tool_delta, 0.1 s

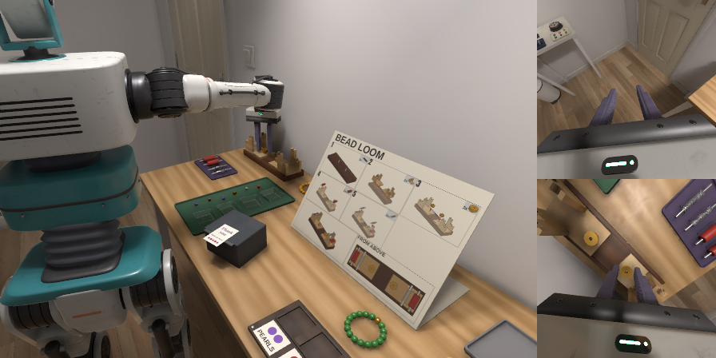R -29 532 1256, 0 100 0, -94 0 35, 35. L -829 272 1090, -2 71 70, 100 0 4, 46. Camera 586, -1 47 88, 100 2 0

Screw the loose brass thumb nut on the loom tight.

R499499500500500501479 L500500500500500500500
